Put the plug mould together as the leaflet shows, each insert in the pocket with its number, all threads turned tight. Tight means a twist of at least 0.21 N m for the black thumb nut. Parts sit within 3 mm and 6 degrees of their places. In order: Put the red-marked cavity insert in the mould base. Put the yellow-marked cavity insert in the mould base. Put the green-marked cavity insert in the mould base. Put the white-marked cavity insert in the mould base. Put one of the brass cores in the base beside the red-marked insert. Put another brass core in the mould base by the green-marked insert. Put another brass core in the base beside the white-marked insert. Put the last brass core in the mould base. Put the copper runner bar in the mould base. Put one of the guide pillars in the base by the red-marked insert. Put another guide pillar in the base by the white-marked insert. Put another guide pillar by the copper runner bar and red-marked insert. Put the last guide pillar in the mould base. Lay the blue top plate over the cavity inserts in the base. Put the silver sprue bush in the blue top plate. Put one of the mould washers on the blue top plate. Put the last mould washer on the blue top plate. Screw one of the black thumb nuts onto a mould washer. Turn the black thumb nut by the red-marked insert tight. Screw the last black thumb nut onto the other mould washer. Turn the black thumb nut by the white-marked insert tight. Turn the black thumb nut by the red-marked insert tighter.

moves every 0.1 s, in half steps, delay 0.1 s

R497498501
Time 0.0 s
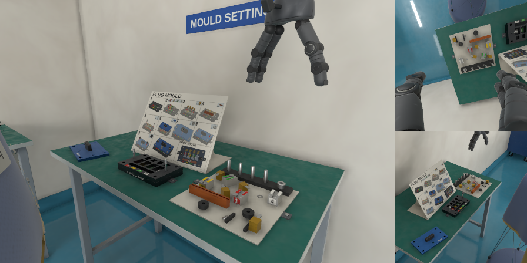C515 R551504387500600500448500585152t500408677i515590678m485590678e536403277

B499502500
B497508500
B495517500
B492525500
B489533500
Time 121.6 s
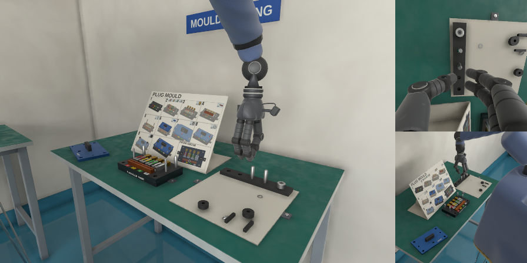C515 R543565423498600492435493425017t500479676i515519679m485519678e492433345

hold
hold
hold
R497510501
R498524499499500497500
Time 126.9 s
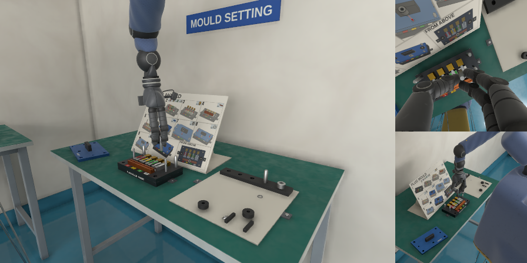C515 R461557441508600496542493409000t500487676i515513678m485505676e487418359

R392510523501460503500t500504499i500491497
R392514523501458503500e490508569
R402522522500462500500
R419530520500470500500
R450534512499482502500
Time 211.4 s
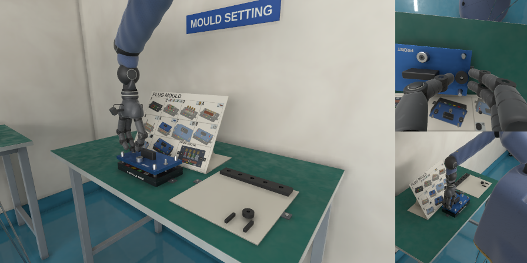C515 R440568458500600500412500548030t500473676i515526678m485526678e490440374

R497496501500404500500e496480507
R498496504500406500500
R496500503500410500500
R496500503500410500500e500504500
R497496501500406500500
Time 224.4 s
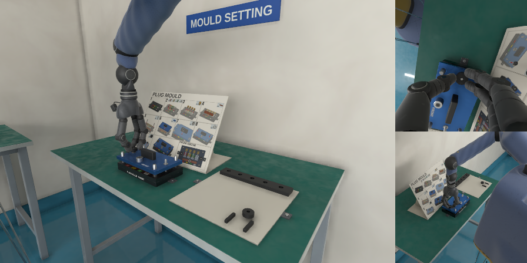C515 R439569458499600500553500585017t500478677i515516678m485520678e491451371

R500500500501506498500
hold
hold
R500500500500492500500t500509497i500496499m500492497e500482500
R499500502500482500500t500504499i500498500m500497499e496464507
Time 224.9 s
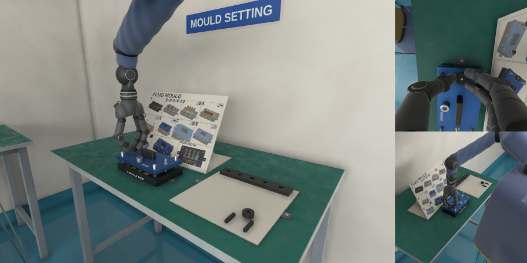C515 R439569458500600501563500577017t500478677i515516678m485520678e491452370

R499500502501458498500t500499500i500501500m500501500e495458509
R500498500500436500500t500498500i500502500m500502500
R500498500500422500500t500497500i500503500m500504501e497478505
R500498500500414500500t500496500i500504500m500505500
R499496502501406498500t500496500i500507500m500505500
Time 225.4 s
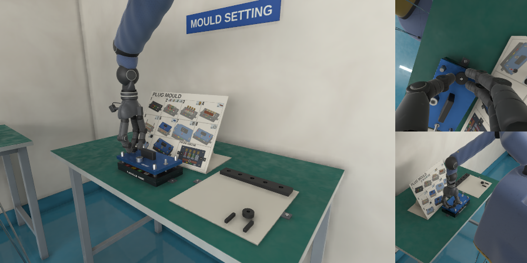C515 R439569458499600500525500597022t500475677i515519678m485521678e490443373

R499498502500404500500e496480507
R499498502500402500500t500500499m500501500
R499498502500404500500
R497498501500406500500t500501500e500498500
R499496502500410500500
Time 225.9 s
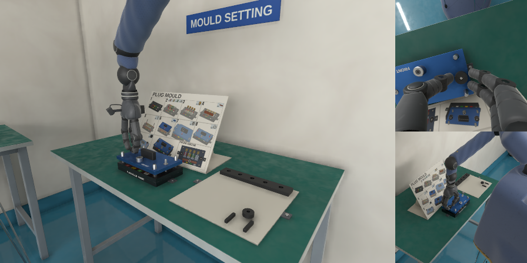C515 R440569458499600500440500580030t500472676i515525678m485526678e489438375

R499498502501410498500
R496498503501406498500
R496498503500404500500e495480509
R499496502500404500500
R499496502500404500500e493476508
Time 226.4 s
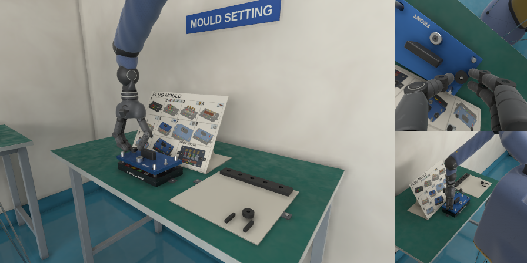C515 R440569458500600500400500506030t500473677i515526678m485526678e488434377

R497498501500404500500
R496496503500402500500e492474511
R496498503500404500500
R496498503501404498500
R496498503501404498500e493476510
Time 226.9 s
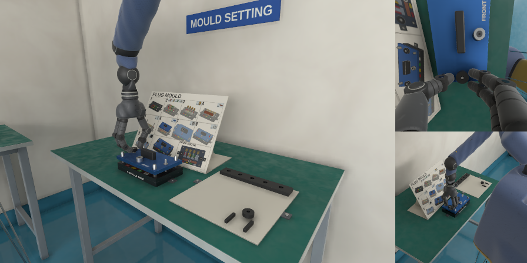C515 R440569459500600499433499425030t500473677i515526678m485526678e486427380

R496496500500404500500
R496496500500402500500
R496498500500404500500e493478510
R497498501500404500500
R497498501500404500500
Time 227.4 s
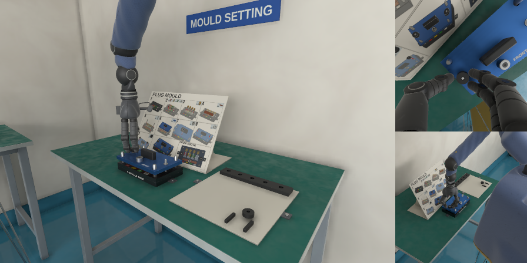C515 R439569459501600500518500402030t500473677i515526678m485526678e483420384

R496498500500402500500e490476510
R496498500500402500500
R496496500500402500500
R496498500500404500500e487474511
R496498498500404500500
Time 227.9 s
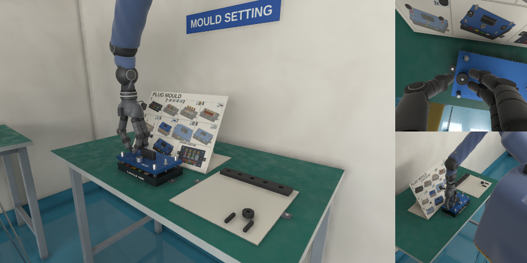C515 R439569459500600500589500454030t500473677i515526678m485526678e480413387

R498496499500404500500
R498496499500410500500t500505500i500496500m500495500
R498498499500446500500t500506500i500495500
R497498501500486500500t500506500i500495500m500495500
Rt500501500i500495500m500494500
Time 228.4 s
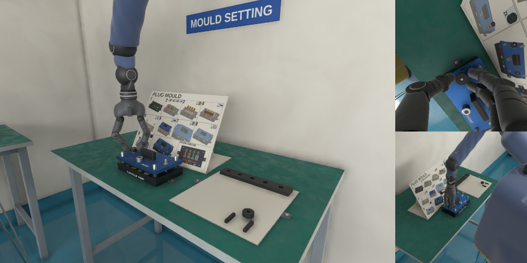C515 R439569458500600500596500529024t500476677i515523678m485522678e477407390

R499498502500510500500i500495500m500499500
R499498502500544500500i500495500e508512493
R496498503500578500500i500495500
R496498503500594500500t500503499i500499500m500497499
R497500501500598500500t500507498i500497498m500493498e516530484
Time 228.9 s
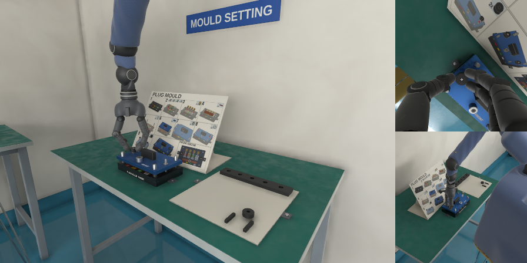C515 R439569459500600500600500499020t500476677i515516678m485522679e478409389

R496498498500596500500t500509497i500495497m500490497
R496498500500598500500t500510496i500493497m500489496
R496498500498598499500e514528487
R496498500500598500500
R493498501500598500500m500489497e511526488
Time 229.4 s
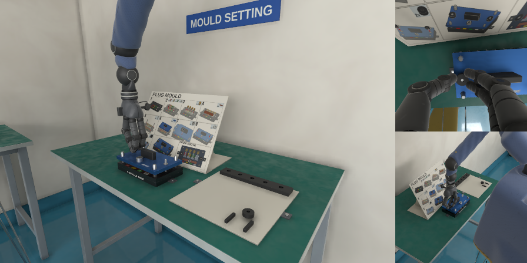C515 R440569459500600500560500420016t500480676i515516677m485522679e482417385

R493498501499596502500t500508497
R493498501499598502500
R493498501500596500500e512532486
R492498502500596500500
R491498504500596500500e510528490
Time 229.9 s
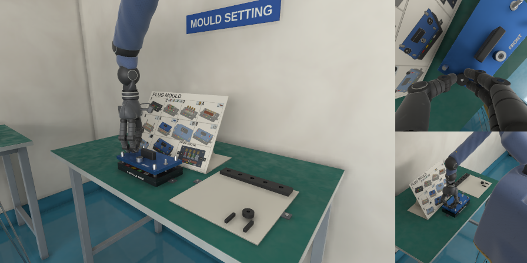C515 R440569458500600500474500403016t500480676i515516677m485522679e485424381

R493498505500598500500e510530490
R493498505500598500500e509528487
R493498505502600501500e509528484
R492498507502598501500
R493498508500596500500
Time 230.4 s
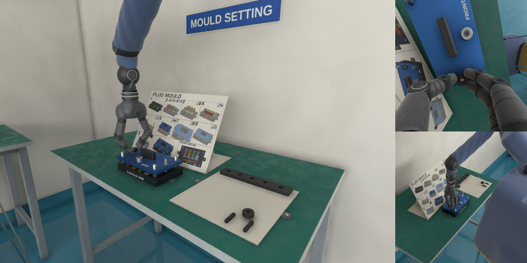C515 R440569458500600499408500461017t500479676i515515677m485522679e487430378

R495498509500596500500e508528489
R495498509500598500500e508526489
R498498508500596500500e508526486
R498498508501598498500t500510497i500496499e508528486
R499498506503596499500e506526485
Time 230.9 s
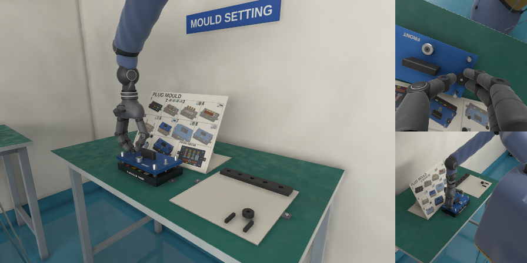C515 R439569457499600499412500548017t500478676i515515677m485521679e489437376

R501498507503598499500
R501498507500596500500
R502498505500598500500e503524490
R502498505501600498500
R501498503501598498500
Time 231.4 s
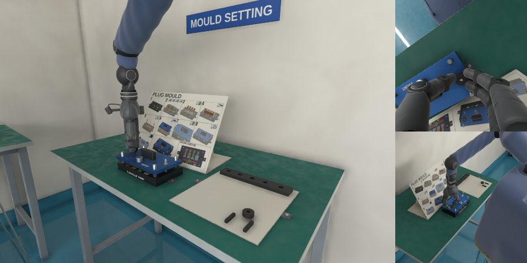C515 R439569458499600500483500599017t500478677i515514677m485520679e490443373

R501498503501598498500e503520490
R502500501500594500500
R502498501500564500500
R500498500500526500500
hold
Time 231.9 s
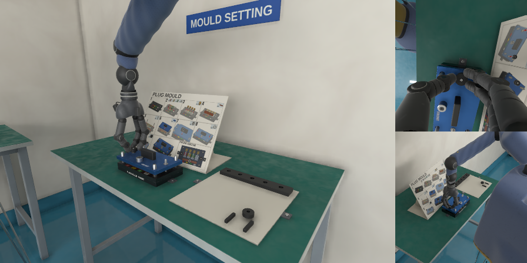C515 R439569459499600501561500579016t500478677i515514677m485520679e491449371

hold
R501498498499494497500t500509497i500497499m500492497
R501498498499482497500t500504499i500499500m500497499
R501498498501450498500t500499500i500501500m500501500e499490497
R503498499500420500500t500498500i500502500m500502500
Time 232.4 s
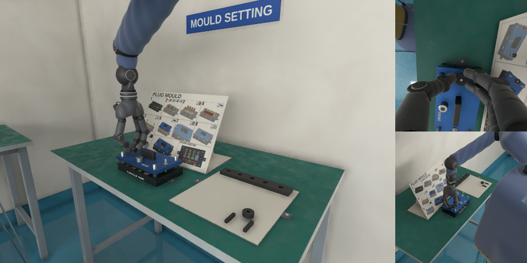C515 R439569458500600500558500581017t500478677i515514678m485521679e491448372

R503498499500404500500t500497500i500503500m500503500e499480502
R502498501500402500500t500497500i500504500m500504500
R500500500501400498500t500496500i500509500m500504500
R497500501500400500500t500499500i500509500e497484505
R499496502500402500500i500506500
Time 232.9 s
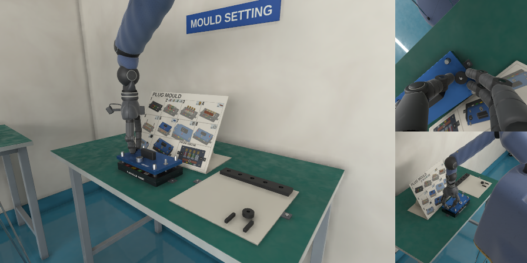C515 R439570458499600500479500598027t500473677i515520678m485525679e490444373

R499496502501404498500i500502500m500500499e496476507
R497496501500404500500
R499496502500402500500e493476508
R499498502500404500500
R497498501500402500500
